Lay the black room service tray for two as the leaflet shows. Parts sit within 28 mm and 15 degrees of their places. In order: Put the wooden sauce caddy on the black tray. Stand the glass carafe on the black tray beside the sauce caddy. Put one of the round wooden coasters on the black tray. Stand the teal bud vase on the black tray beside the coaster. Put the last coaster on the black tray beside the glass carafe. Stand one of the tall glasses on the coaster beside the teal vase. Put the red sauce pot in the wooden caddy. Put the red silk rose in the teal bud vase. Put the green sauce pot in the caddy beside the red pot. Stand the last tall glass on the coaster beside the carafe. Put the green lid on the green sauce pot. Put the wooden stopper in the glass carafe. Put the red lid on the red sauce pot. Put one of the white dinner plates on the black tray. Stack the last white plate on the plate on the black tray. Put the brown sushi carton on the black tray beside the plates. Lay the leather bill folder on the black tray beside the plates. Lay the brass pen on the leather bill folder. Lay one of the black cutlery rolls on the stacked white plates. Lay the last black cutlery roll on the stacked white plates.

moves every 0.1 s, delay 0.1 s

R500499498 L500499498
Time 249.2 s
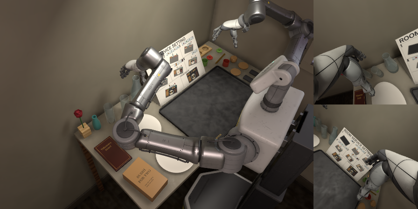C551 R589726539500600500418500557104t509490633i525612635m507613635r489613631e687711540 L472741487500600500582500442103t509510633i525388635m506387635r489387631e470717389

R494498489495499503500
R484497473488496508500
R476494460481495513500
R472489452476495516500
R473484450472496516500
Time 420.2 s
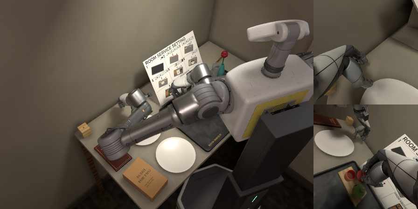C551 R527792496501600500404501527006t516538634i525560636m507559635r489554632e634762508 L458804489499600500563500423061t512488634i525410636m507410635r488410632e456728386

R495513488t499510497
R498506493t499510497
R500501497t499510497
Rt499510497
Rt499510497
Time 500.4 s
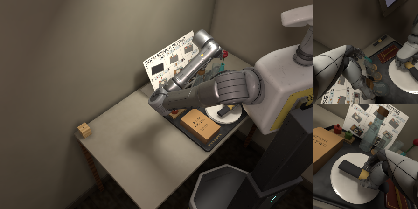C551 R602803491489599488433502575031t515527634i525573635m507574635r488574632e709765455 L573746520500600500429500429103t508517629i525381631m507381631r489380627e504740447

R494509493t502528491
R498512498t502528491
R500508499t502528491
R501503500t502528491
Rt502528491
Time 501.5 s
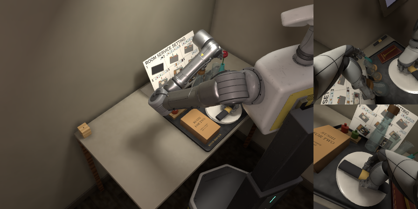C551 R601808490489598486431502572034t514524634i525574636m507575635r488574632e709765455 L573746520500600500429500429103t508517629i525381631m507381631r489380627e504740447

R500487499t500500499i500501500m500501500r500501500
R502476501500501500500t500498500i500503500m500503500r500503500
R512480511501507500500t499494500i500507500m500507500r500508500
R523489522502513499500t499492500i500509500m500509500r500510500
R530495529502518498500t499491500i500510500m500510500r500510500
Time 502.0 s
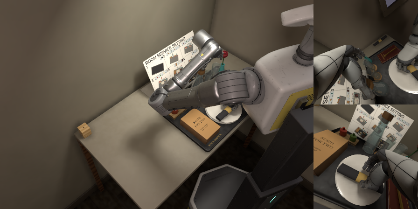C551 R604801493488599488436502576043t514521634i525580636m507580635r488580632e711764455 L573746521500600500429500429103t508517629i525381631m507381631r489380627e504740447

R532496531501519498500t499494500m500506500e508498492
R532497531501519498500e506498493
R532499531502520498500e504499493
R532501531502520498500
R532502531502520497500
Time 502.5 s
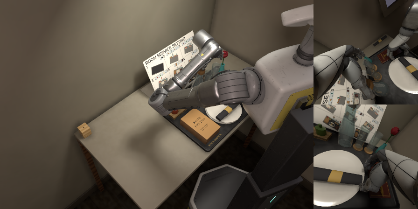C551 R620800510488599494465502594058t513514634i525588636m507588635r488588632e714763451 L573746521500600500429500429103t508517629i525381631m507381631r489380627e504740447

R531503532501519497500
R531504532501519497500
R532504532501520497500e495502503
R532504531501520497500
R531503532501519497500
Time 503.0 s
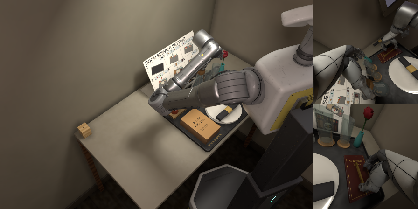C551 R637802527491600498499502600058t513514634i525588636m507588635r488588632e712764450 L573746521500600500429500429103t508517629i525381631m507381631r489380627e504740447

R531503532501519497500
R532503532501520497500e489503512
R531503532500520497500e489503515
R531504532500520497500e488502517
R531503532500520497500e487502519
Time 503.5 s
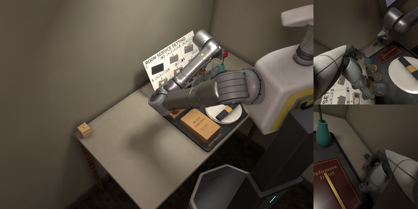C551 R653803544495600501534501594058t513514634i525588636m507588635r488588632e707765456 L573746521500600500429500429103t508517629i525381631m507381631r489380627e504740447

R531503531500519497500
R529503530500518498500
R525502526500516498500
R522502522500514498500
R517501517500511498500
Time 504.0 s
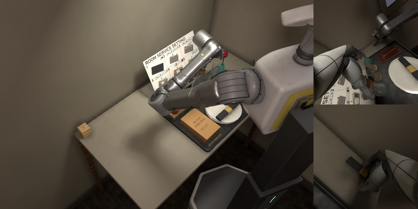C551 R668805559498600501561501579058t513514634i525588636m507588635r488588632e701766465 L573746521500600500429500429103t508517629i525381631m507381631r489380627e504740447

R513501513500508498500
R507500507500504499500
hold
hold
R500499499
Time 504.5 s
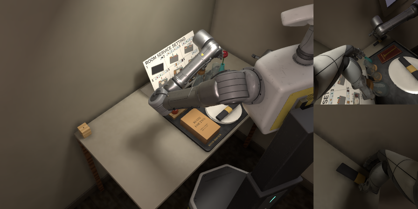C551 R673806564500600500569500573058t513514634i525588636m507588635r488588632e699765468 L573746521500600500429500429103t508517629i525381631m507381631r489380627e504740447

hold
hold
R500507499t501504500i500496500m500497500r500496500e501499502
R500516498t501506500i500495500m500495500r500495500e501500501
R500519498i500495500r500495500
R500516498t501504500i500494500m500495500r500494500
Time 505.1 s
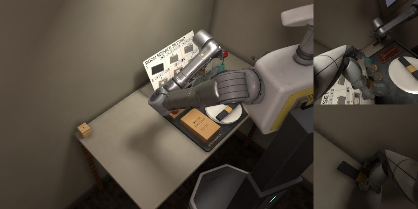C551 R673811564500600500569500573049t513518634i525583636m507584635r488584632e700765468 L573746521500600500429500429103t508517629i525381631m507381631r489380627e504740447

R499513499t501504500i500494500m500495500r500494500
R499510499i500494500m500495500r500494499
R500505499t501503500i500494500m500495500r500494499
Rt501503500i500494500m500495500r500494500
Rt501504500i500499500m500495500
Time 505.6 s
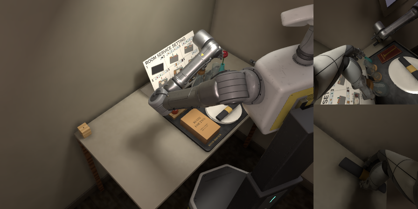C551 R672816564500600500569500573037t514523634i525575636m507576635r488574631e699766467 L573746521500600500429500429103t508517629i525381631m507381631r489380627e504740447

Rt500499500m500495500r500495500
Rm500495500r500499500
Rt501511498i499492498m500498499r500498499
Rt502523495i499486497m500497498r500497499
Rt503532491i498483495m500494497r500496499
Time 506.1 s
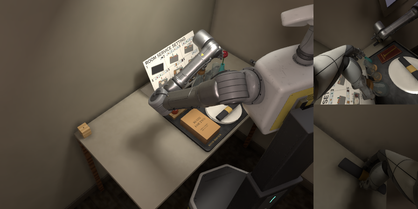C551 R672816564500600500569500573033t514523634i525573635m507573635r488572631e699766467 L573746521500600500429500429103t508517629i525381631m507381631r489380627e504740447

Rt503529491
Rt503529492i498483495m499492498
R500498499t502528492r500495499
R500489499t502528492
R498480497500499500500t502529491m500492497
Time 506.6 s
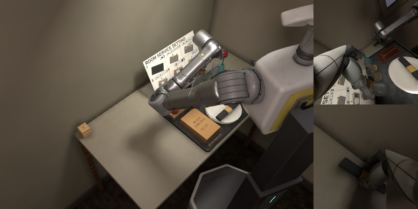C551 R672815563500600500569500573032t514524634i525572635m506573635r488571631e699766467 L573746521500600500429500429103t508517629i525381631m507381631r489380627e504740447

R487480489500493500500t502529491
R475486480500487500500t502529491e505500492
R467489474500483500500t502529491e506500489
R465488472500481500500t502529491e506500489
R464488472500481500500t502529491e504501490
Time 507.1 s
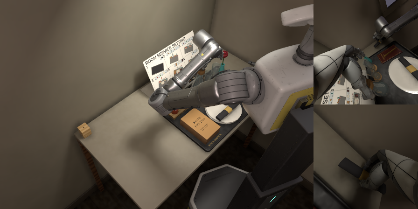C551 R660807554500600501551499586032t514524634i525572635m507573635r488571632e702766462 L573746520500600500429500429103t508517629i525381631m507381631r489380627e504740447

R464490472500481500500t502529491e504500492
R464492473499481500500t502529491e503500494
R465494472499481500500t502529491e502500495
R465495472500481501500t502529491e502500496
R464495472500481501500t502529491e502500498
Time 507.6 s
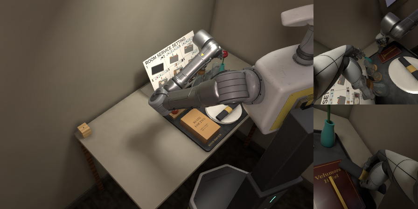C551 R641803540501600501519499598032t514524634i525572635m507573635r488571632e703766458 L573746521500600500429500429103t508517629i525381631m507381631r489380627e504740447

R464494472499481501500t502529491
R464494473499481500500t502529491
R464494473500481500500t502529491
R465495473500481501500t502529491e497500506
R465495472499481501500t502529491e497500508
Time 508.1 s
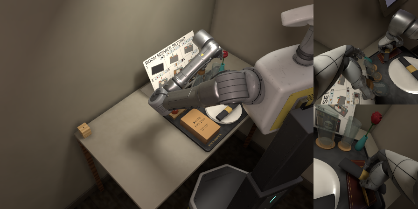C551 R622801526501600501485499599032t514524634i525572635m507573635r488571632e702766458 L573746521500600500429500429103t508517629i525381631m507381631r489380627e504740447

R465495472499481501500t502529491e494500509
R465496472500481501500t502529491e491501509
R465498473500481500500t502529491e490501510
R465501473499481500500t501529491e489501510
R465503473499481501500t501529491e488500511
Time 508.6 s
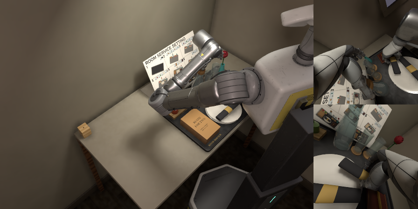C551 R604800512501600500452500588032t514524634i525572635m507573635r488571632e698767463 L573746521500600500429500429103t508517629i525381631m507381631r489380627e504740447

R467505474500482501500t501529491e488501510
R470507477500484501500t501529491e488501510
R477509482499488500500t501529491
R485511488499492500500t501529491r501495498
R493513494500496501500t501529491
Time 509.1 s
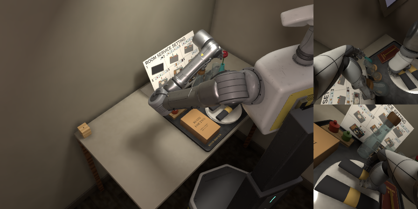C551 R590804502501600500432500573032t514524634i525572635m507573635r488571631e692767466 L573746520500600500429500429103t508517629i525381631m507381631r489380627e504740447

R499514498t501529491
R501509499t501529491r500496499
Rt501529491
Rt501529491
Rt501529491
Rt501522495i499487497m500494498r500497499
Rt500508499i500496499m500498499r500499500
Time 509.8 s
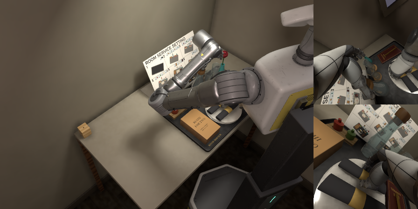C551 R589808501500600500431500572032t514524634i525572636m507573635r489572631e693768465 L573746521500600500429500429103t508517629i525381631m507381631r489380627e504740447

R501500499t500499500i500501500m500501500r500501500
hold
R500498499i500501500m500501500r500501500
R500489499t500500499i500501500m500501500r500501500
R501478499500499500500t500498500i500503500m500503500r500503500
